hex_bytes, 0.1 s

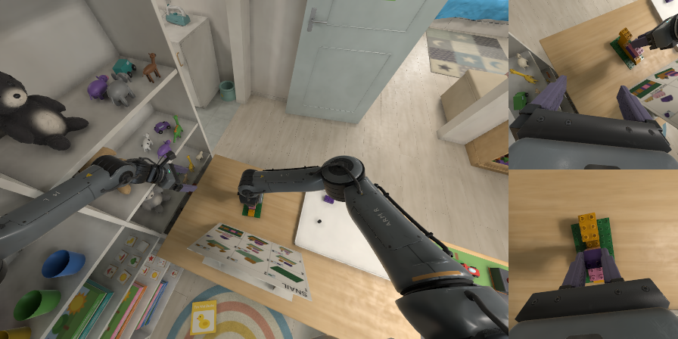R -4 805 302, 6 94 33, 99 0 -17, 31. L -283 656 326, 49 83 27, 53 -4 -85, 94. Base. Camera 890, 0 87 50, 100 0 0

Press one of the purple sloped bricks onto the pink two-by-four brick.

8077FE802800800800911800800800800800800000800800800
